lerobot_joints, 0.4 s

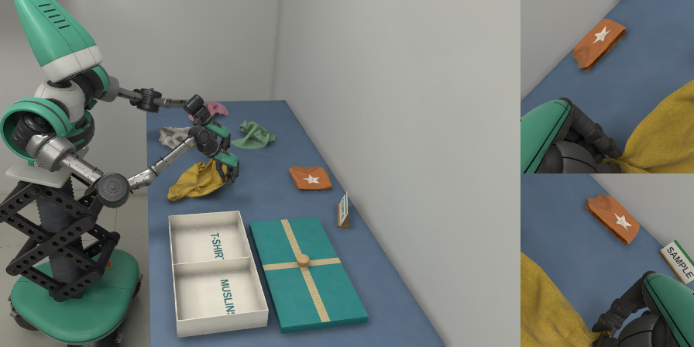R joints 66 17 -48 84 36 -77 24, 632 -27 87, 1 0 -100, 93 36 1, 0, tips 14 38 125, 21 50 126, 8 50 126, -12 47 121, -28 49 109. L joints 61 40 -49 104 35 -86 50, 586 164 86, -1 0 -100, -100 -8 1, 0, tips 14 -38 124, 21 -52 126, 2 -50 125, -13 -47 121, -28 -49 109. Torso joints 207. Base. Camera 738 -1452 990, 1 85 -52, 100 3 7
{"right_j1.pos": 65.6, "right_j2.pos": 17.4, "right_j3.pos": -48.0, "right_j4.pos": 83.5, "right_j5.pos": 36.0, "right_j6.pos": -77.5, "right_j7.pos": 23.8, "right_grip.pos": 0, "right_thumb_x.pos": 14.5, "right_thumb_y.pos": 37.5, "right_thumb_z.pos": 124.6, "right_index_x.pos": 21.3, "right_index_y.pos": 50.0, "right_index_z.pos": 125.6, "right_middle_x.pos": 7.9, "right_middle_y.pos": 50.3, "right_middle_z.pos": 125.5, "right_ring_x.pos": -12.4, "right_ring_y.pos": 47.0, "right_ring_z.pos": 121.4, "right_little_x.pos": -27.8, "right_little_y.pos": 48.6, "right_little_z.pos": 108.9, "left_j1.pos": 60.9, "left_j2.pos": 39.9, "left_j3.pos": -48.6, "left_j4.pos": 104.1, "left_j5.pos": 35.5, "left_j6.pos": -85.6, "left_j7.pos": 49.8, "left_grip.pos": 0, "left_thumb_x.pos": 13.8, "left_thumb_y.pos": -38.2, "left_thumb_z.pos": 124.4, "left_index_x.pos": 21.1, "left_index_y.pos": -52.4, "left_index_z.pos": 126.2, "left_middle_x.pos": 2.4, "left_middle_y.pos": -49.9, "left_middle_z.pos": 125.3, "left_ring_x.pos": -12.8, "left_ring_y.pos": -47.1, "left_ring_z.pos": 121.2, "left_little_x.pos": -27.7, "left_little_y.pos": -48.8, "left_little_z.pos": 109.3, "t1.pos": 207.4, "forward.pos": 0.0, "left.pos": 0.0, "turn_left.pos": 0.0}

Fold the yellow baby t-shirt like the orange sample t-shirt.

{"right_j1.pos": 71.2, "right_j2.pos": 17.2, "right_j3.pos": -44.8, "right_j4.pos": 87.5, "right_j5.pos": 38.2, "right_j6.pos": -84.9, "right_j7.pos": 24.6, "right_grip.pos": 0, "right_thumb_x.pos": 21.1, "right_thumb_y.pos": 79.6, "right_thumb_z.pos": 100.4, "right_index_x.pos": 18.5, "right_index_y.pos": 25.5, "right_index_z.pos": 112.7, "right_middle_x.pos": 4.8, "right_middle_y.pos": 38.6, "right_middle_z.pos": 118.7, "right_ring_x.pos": -12.4, "right_ring_y.pos": 46.7, "right_ring_z.pos": 121.2, "right_little_x.pos": -27.7, "right_little_y.pos": 48.6, "right_little_z.pos": 108.9, "left_j1.pos": 68.1, "left_j2.pos": 40.1, "left_j3.pos": -46.3, "left_j4.pos": 107.8, "left_j5.pos": 39.3, "left_j6.pos": -93.8, "left_j7.pos": 50.1, "left_grip.pos": 0, "left_thumb_x.pos": 20.9, "left_thumb_y.pos": -79.5, "left_thumb_z.pos": 100.2, "left_index_x.pos": 18.8, "left_index_y.pos": -27.0, "left_index_z.pos": 113.2, "left_middle_x.pos": 5.1, "left_middle_y.pos": -38.6, "left_middle_z.pos": 119.1, "left_ring_x.pos": -12.7, "left_ring_y.pos": -46.9, "left_ring_z.pos": 121.1, "left_little_x.pos": -27.8, "left_little_y.pos": -49.6, "left_little_z.pos": 109.3, "t1.pos": 206.4, "forward.pos": 0.0, "left.pos": 0.1, "turn_left.pos": 0.0}
